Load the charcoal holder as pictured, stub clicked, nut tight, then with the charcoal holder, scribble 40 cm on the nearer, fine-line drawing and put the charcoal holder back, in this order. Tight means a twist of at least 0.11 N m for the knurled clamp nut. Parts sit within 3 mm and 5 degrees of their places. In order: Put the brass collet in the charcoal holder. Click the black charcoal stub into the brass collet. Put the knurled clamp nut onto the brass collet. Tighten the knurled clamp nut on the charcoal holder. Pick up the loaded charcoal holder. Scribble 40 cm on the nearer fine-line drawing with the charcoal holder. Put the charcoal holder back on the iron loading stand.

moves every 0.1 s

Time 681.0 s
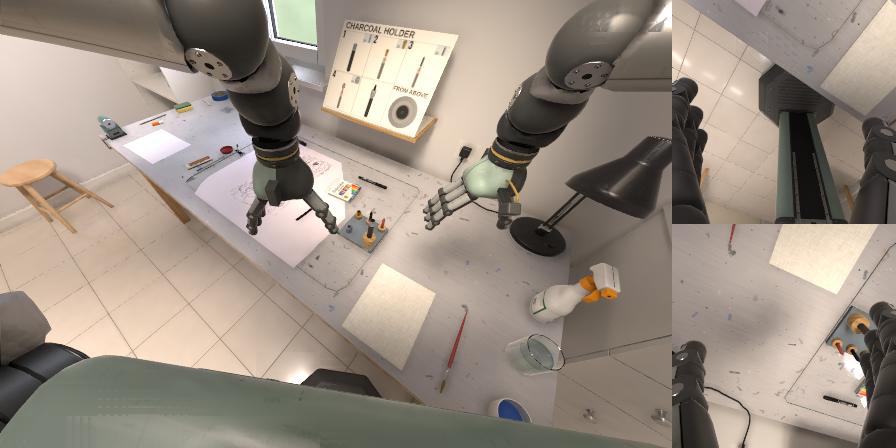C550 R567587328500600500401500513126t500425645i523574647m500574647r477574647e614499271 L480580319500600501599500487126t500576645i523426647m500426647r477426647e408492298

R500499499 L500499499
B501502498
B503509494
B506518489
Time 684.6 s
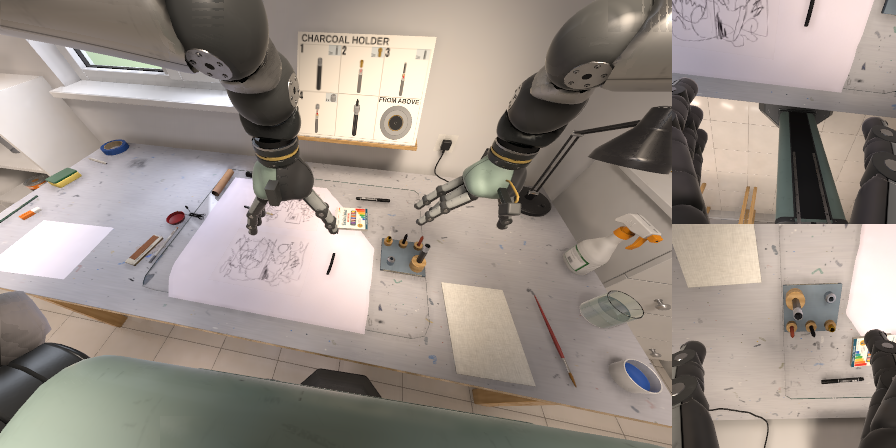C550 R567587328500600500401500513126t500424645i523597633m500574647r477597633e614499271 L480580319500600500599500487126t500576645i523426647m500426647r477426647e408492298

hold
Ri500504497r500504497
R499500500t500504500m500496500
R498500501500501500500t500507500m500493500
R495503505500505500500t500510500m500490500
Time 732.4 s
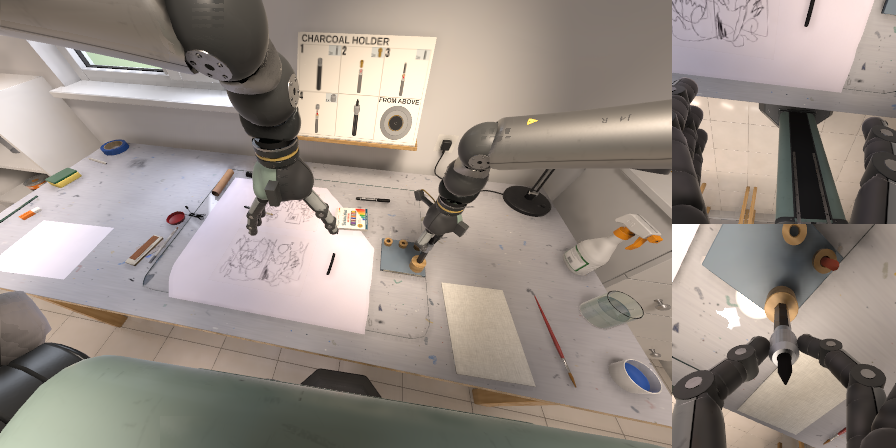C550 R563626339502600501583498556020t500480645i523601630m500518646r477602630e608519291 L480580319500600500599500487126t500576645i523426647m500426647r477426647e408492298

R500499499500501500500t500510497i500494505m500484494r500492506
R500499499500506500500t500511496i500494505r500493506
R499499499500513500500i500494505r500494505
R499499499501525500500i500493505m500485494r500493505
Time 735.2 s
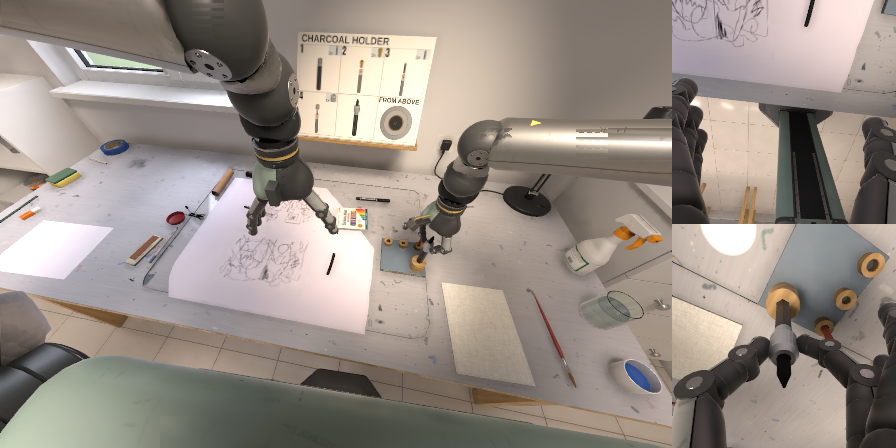C550 R563626339502600501469499595018t500481644i523579645m500517646r477584643e612528292 L480580319500600500599500487126t500576645i523426647m500426647r477426647e408492298

R500499498501542501500t500508497i500499500m500489496r500499500
R499499499501530500500t500503499m500496499
R500499499500517500500t500499500i500501500m500501500r500501500
R500499499500503500500i500501500r500501500
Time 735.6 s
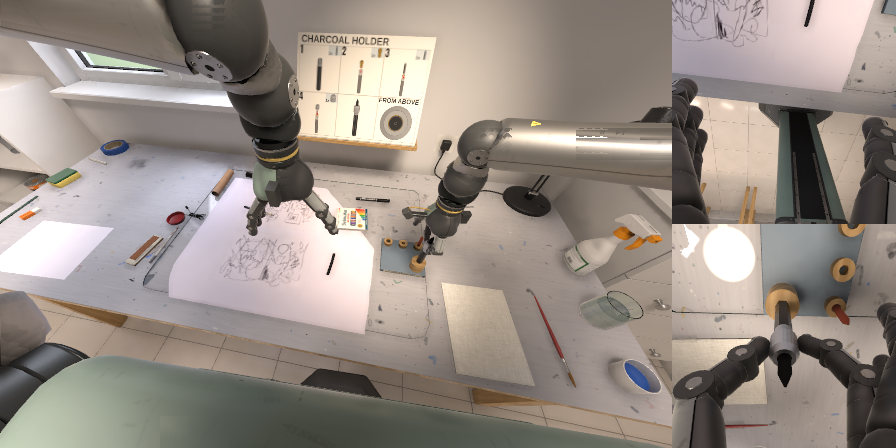C550 R563627339502600501507499600021t500480645i523579645m500518646r477584643e613530292 L480580319500600500599500487126t500576645i523426647m500426647r477426647e408492298

R500499499500490500500t500499500
R500499499500475500500t500499500m500501500e496494501
R499499499499463500500t500497500m500502500
R499499499499454499500
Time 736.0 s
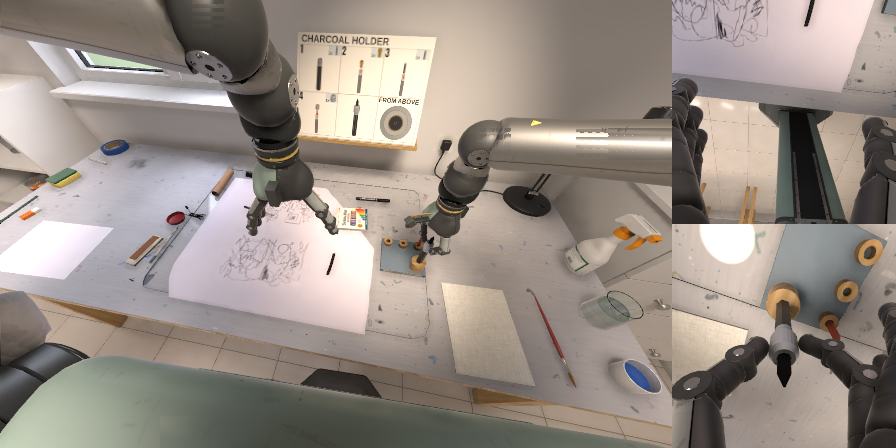C550 R563626339502600501465500594024t500478645i523579645m500520646r477583643e612528292 L480580319500600500599500487126t500576645i523426647m500426647r477426647e408492298

R500499499499448499500e495492501
R500499499499445500500i500511494m500502500r500509494
R500499499499445500500i500514492r500510494
R500499499499445499500i500518488r500510493e493490502
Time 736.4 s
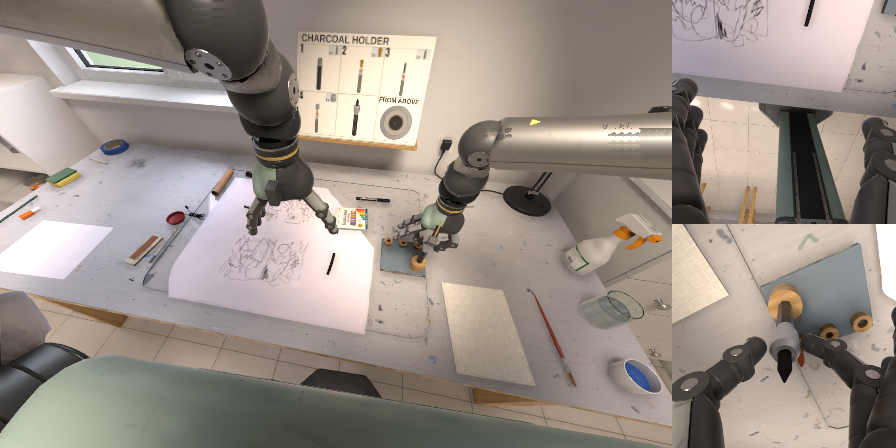C550 R563626339502600501408502539028t500476645i523589639m500522646r477591639e611525292 L480580319500600500599500487126t500576645i523426647m500426647r477426647e408492298

R500499499499445499500i500513491r500510493
R499499499499445500500i500510492r500508493
R499499499499445500500i500506495r500508493
R500499499499444499500e498499501
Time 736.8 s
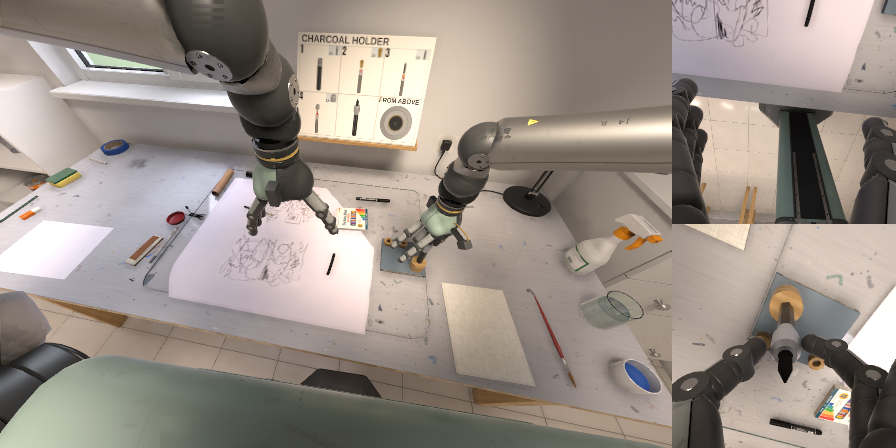C550 R563626339502600501409502458028t500476645i523599632m500522646r477600631e609521292 L480580319500600500599500487126t500576645i523426647m500426647r477426647e408492298

R500499499499445499500i500504496
R500500499499445500500i500504496e500503501
R499499500499444500500r500501499
R500499499499445499500
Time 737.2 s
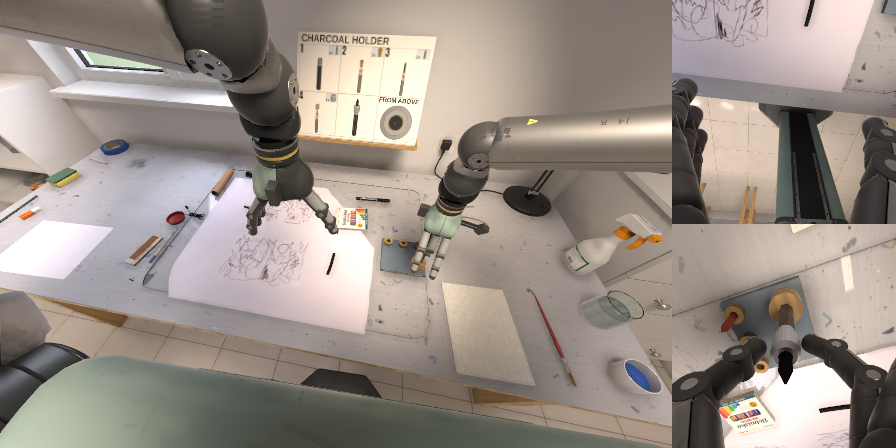C550 R563626339502600501470502405028t500476645i523600632m500522646r477602629e609521292 L480580319500600500599500487126t500576645i523426647m500426647r477426647e408492298

R500499499499445499500e500503502
R500499499499445500500
R500500499499445500500
R500499499499445499500e499501501
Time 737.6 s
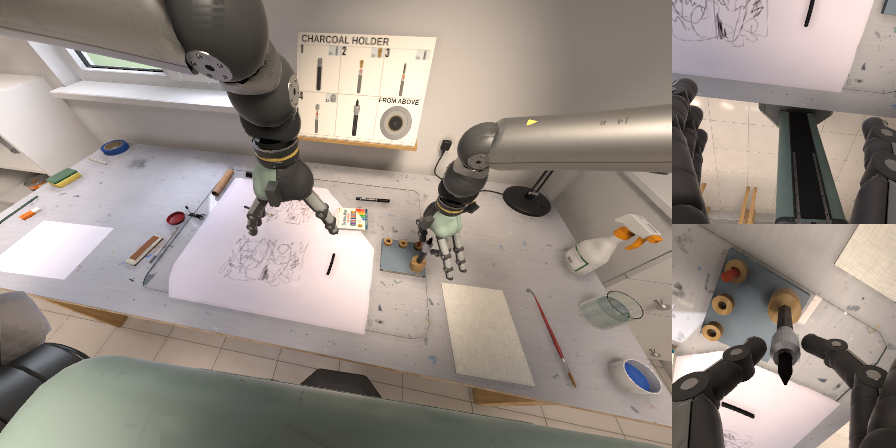C550 R563627339502600501550500413028t500476645i523600632m500522646r477602629e609521292 L480580319500600500599500487126t500576645i523426647m500426647r477426647e408492298

R500499499499445499500
R499499499499445500500e500502501
R499499499499445500500
R500500499499444500500e498499501
